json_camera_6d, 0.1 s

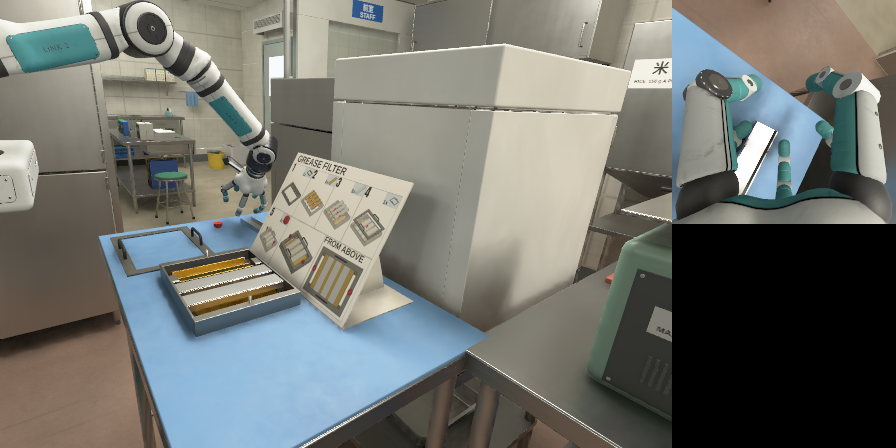R -312 -78 1259, -43 55 72, 88 10 46, 90, tips 0 -53 147, 50 -16 147, 31 43 147, -31 43 147, -50 -17 147. Base. Camera 408, 4 -95 -32
{"arm": {"position": [-0.312, -0.078, 1.259], "rotation": [-0.181, -0.831, 0.526, 0.884, 0.097, 0.458], "gripper": 0.090, "thumb": [0.000, -0.053, 0.147], "index": [0.050, -0.016, 0.147], "middle": [0.031, 0.043, 0.147], "ring": [-0.031, 0.043, 0.147], "little": [-0.050, -0.017, 0.147]}, "base": [0.000, 0.000, 0.000]}

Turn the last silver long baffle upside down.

{"arm": {"position": [-0.311, -0.057, 1.265], "rotation": [-0.182, -0.832, 0.524, 0.884, 0.095, 0.457], "gripper": 0.090, "thumb": [0.000, -0.053, 0.147], "index": [0.050, -0.016, 0.147], "middle": [0.031, 0.043, 0.147], "ring": [-0.031, 0.043, 0.147], "little": [-0.050, -0.016, 0.147]}, "base": [0.000, 0.000, 0.000]}
